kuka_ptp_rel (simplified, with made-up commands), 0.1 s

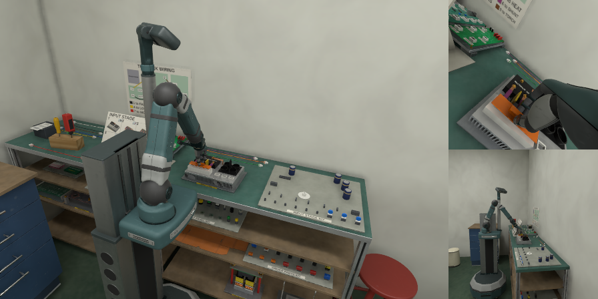R joints -95 15 127 2 5, 1 482 104, -6 -2 -100, -1 100 -2, 5, tips 14 36 124, 18 56 125, 5 56 124. Torso joints 608. Base. Camera 593 -719 867, -32 83 -45, 93 37 4

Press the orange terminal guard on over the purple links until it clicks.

GRIP(0.0)
SET_base({forward 0.0, left 0.0, turn_left -0.05})
